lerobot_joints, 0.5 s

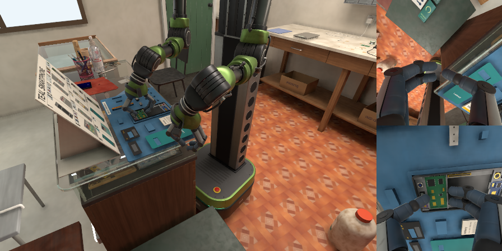R joints -29 2 95 -27 -69 -134, 496 -46 16, -2 0 -100, -97 24 2, 32, tips 0 -25 130, 12 24 131, -12 24 131. L joints 17 10 92 40 -95 103, 534 285 56, 0 0 -100, 41 -91 0, 8, tips 0 13 129, 12 -12 131, -12 -11 131. Torso joints 787. Base. Camera 862 657 501, -54 -60 -59, -73 69 -3
{"right_j1.pos": -28.7, "right_j2.pos": 2.5, "right_j3.pos": 94.7, "right_j4.pos": -27.2, "right_j5.pos": -68.8, "right_j6.pos": -134.1, "right_grip.pos": 25, "right_thumb_x.pos": 0.0, "right_thumb_y.pos": -25.0, "right_thumb_z.pos": 129.7, "right_index_x.pos": 11.5, "right_index_y.pos": 24.1, "right_index_z.pos": 130.9, "right_middle_x.pos": -11.5, "right_middle_y.pos": 24.1, "right_middle_z.pos": 130.9, "left_j1.pos": 17.0, "left_j2.pos": 9.6, "left_j3.pos": 92.5, "left_j4.pos": 39.9, "left_j5.pos": -94.8, "left_j6.pos": 103.4, "left_grip.pos": 6, "left_thumb_x.pos": 0.0, "left_thumb_y.pos": 13.2, "left_thumb_z.pos": 129.5, "left_index_x.pos": 11.5, "left_index_y.pos": -11.8, "left_index_z.pos": 130.7, "left_middle_x.pos": -11.5, "left_middle_y.pos": -11.4, "left_middle_z.pos": 130.5, "t1.pos": 787.1, "forward.pos": 0.0, "left.pos": 0.0, "turn_left.pos": 0.0}

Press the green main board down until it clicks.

{"right_j1.pos": -28.9, "right_j2.pos": 1.8, "right_j3.pos": 95.8, "right_j4.pos": -24.1, "right_j5.pos": -71.8, "right_j6.pos": -135.0, "right_grip.pos": 25, "right_thumb_x.pos": 0.0, "right_thumb_y.pos": -24.7, "right_thumb_z.pos": 129.6, "right_index_x.pos": 11.5, "right_index_y.pos": 24.6, "right_index_z.pos": 130.9, "right_middle_x.pos": -11.5, "right_middle_y.pos": 24.7, "right_middle_z.pos": 130.8, "left_j1.pos": 17.0, "left_j2.pos": 9.7, "left_j3.pos": 92.5, "left_j4.pos": 39.9, "left_j5.pos": -94.8, "left_j6.pos": 103.4, "left_grip.pos": 6, "left_thumb_x.pos": 0.0, "left_thumb_y.pos": 13.2, "left_thumb_z.pos": 129.4, "left_index_x.pos": 11.5, "left_index_y.pos": -11.5, "left_index_z.pos": 130.5, "left_middle_x.pos": -11.5, "left_middle_y.pos": -11.7, "left_middle_z.pos": 130.7, "t1.pos": 787.1, "forward.pos": 0.2, "left.pos": -0.1, "turn_left.pos": 0.0}
